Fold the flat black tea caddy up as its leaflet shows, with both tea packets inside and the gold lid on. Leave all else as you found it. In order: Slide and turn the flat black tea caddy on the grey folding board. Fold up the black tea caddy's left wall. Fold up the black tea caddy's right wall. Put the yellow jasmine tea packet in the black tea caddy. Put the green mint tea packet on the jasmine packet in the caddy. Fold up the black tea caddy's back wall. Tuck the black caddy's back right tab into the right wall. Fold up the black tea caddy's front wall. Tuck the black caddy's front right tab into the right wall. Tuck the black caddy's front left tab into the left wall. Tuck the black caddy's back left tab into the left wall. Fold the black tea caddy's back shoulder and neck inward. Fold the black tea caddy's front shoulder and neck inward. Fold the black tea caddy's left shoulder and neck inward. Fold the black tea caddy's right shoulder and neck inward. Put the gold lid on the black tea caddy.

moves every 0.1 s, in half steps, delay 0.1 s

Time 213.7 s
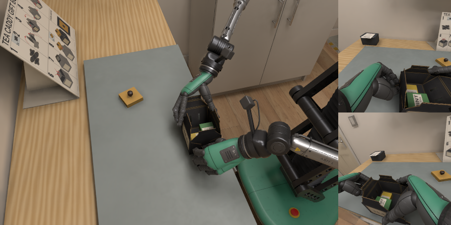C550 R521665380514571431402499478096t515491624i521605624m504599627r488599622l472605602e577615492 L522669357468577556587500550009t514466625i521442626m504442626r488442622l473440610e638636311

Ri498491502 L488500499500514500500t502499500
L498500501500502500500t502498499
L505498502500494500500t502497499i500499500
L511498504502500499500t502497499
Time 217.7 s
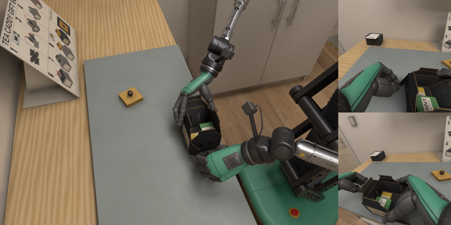C550 R521665380514571431402499479094t516493625i521605624m504599626r488598623l472605602e578615492 L523668351464577553583500556000t515459625i521445626m504449626r488448622l472447609e641636309

L492500493500494500500t501493497i500503498m500502498r500505500l500503500
L485500487500490500500t502486495i499506497m500504498
R502510499t499513502m500497500r500499500 L480502485500488500500t502482492i499508496m500505497
L475500490500488500500t502484493
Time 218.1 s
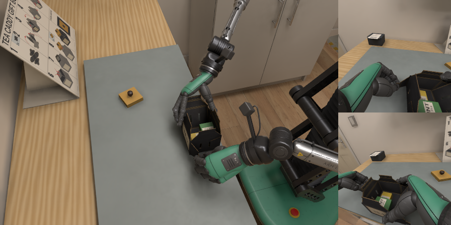C550 R521665380514571431402499479094t516494625i521605624m504599626r488598623l472605602e578615492 L520668349461577551580500561000t515456624i521446625m504450625r488452622l472450609e639636310

R502508499 L473500495500488500500t502486494i499510496l500501500
L473500500500488500500
Rt498512502r500497500 L474500506500488500500
L475500512500488500500
